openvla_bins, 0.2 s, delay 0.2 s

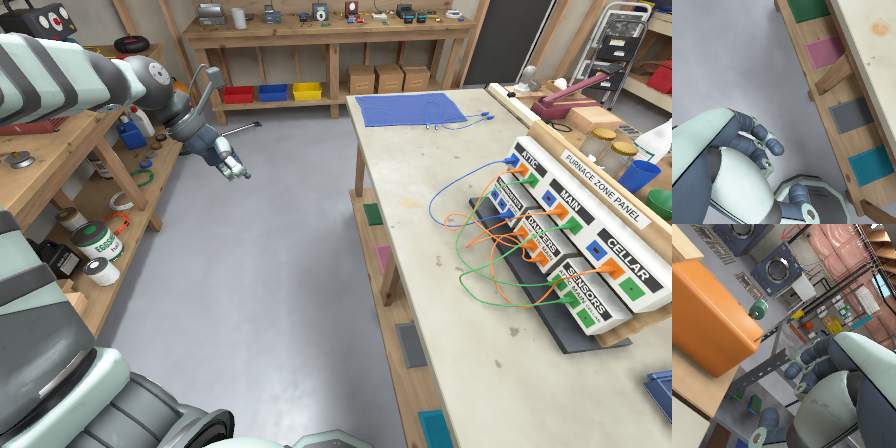R 923 320 259, 29 64 71, 96 -20 -21, 20, tips 14 17 91, 14 62 92, 5 37 62, -8 34 55. L -164 -87 525, 67 73 11, 14 2 -99, 20, tips 14 -17 90, 14 -62 91, 5 -37 62, -8 -34 55. Base. Head 21 48. Camera 678, 0 -67 -74

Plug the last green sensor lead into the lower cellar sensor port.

128 128 128 128 128 128 63 128 128 128 128 128 128 128 128 128 128 128 128 128 128 128 128 128 128 63 128 128 128 128 128 128 128 128 128 128 128 128 129 128 129 128 128
